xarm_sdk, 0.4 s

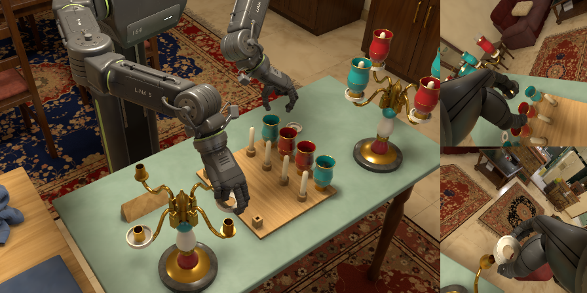R 736 -303 370, -4 0 -100, 98 -19 -4, 49, tips 12 8 105, 20 69 106, 5 70 105, -9 35 48, -18 35 43. L 579 34 329, 3 2 -100, -70 -71 -4, 37, tips 12 -14 104, 20 -64 105, 5 -64 105, -8 -34 55, -18 -33 50. Base. Camera 1187 -771 1090, -53 52 -67, 70 71 -1
right.set_servo_cartesian([736.0, -303.0, 369.9, -177.9, 0.2, 78.9])
right.set_gripper_position(517)
right.move_thumb(12.3, 8.2, 104.6)
right.move_index(20.0, 69.4, 105.7)
right.move_middle(5.3, 70.2, 105.0)
right.move_ring(-8.7, 34.9, 47.6)
right.move_little(-18.1, 34.5, 43.0)
left.set_servo_cartesian([579.1, 33.8, 329.3, -177.9, -0.6, -44.8])
left.set_gripper_position(394)
left.move_thumb(12.1, -14.4, 104.0)
left.move_index(20.4, -64.4, 105.4)
left.move_middle(4.7, -64.4, 105.1)
left.move_ring(-8.3, -33.8, 55.2)
left.move_little(-18.2, -32.6, 50.1)
base.move(0.0, 0.0, 0.0)

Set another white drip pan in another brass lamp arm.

right.set_servo_cartesian([735.1, -305.0, 313.3, -178.5, 0.4, 77.7])
right.set_gripper_position(363)
right.move_thumb(12.8, 21.0, 103.7)
right.move_index(19.2, 62.9, 105.4)
right.move_middle(5.3, 65.3, 104.3)
right.move_ring(-8.8, 35.0, 47.4)
right.move_little(-17.5, 33.7, 43.5)
left.set_servo_cartesian([578.4, 32.8, 329.8, -177.8, -0.5, -44.7])
left.set_gripper_position(396)
left.move_thumb(12.1, -14.5, 104.0)
left.move_index(20.4, -63.8, 105.3)
left.move_middle(4.7, -64.0, 105.0)
left.move_ring(-8.3, -33.9, 55.3)
left.move_little(-18.0, -32.5, 50.1)
